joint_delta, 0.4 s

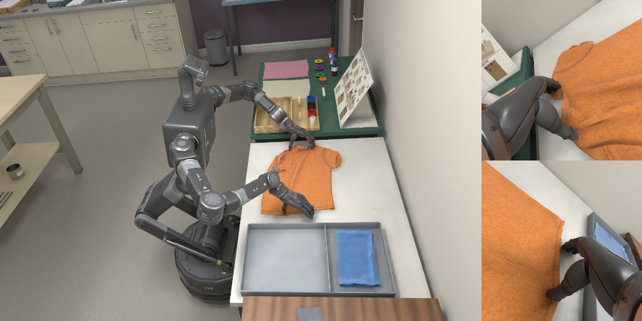R joints 84 59 -97 114 41 -60 71, 506 -242 13, 1 1 -100, 100 0 1, 96, tips 15 -8 123, 21 105 124, 4 106 125, -13 107 121, -28 103 103. L joints 59 57 -68 117 36 -67 71, 496 217 15, 3 -14 -99, -99 -10 -2, 96, tips 15 12 123, 21 -105 124, 4 -107 125, -12 -107 122, -28 -104 102. Torso joints 226. Base. Camera 640 -1495 1305, -21 76 -61, 98 17 -13

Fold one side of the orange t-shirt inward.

R495502497499492505502500t497501500i500501500m500499501r500500500l499501499 L498508502498506507495500t500500500i500499500m498500501r500500500l500500500 B500500500
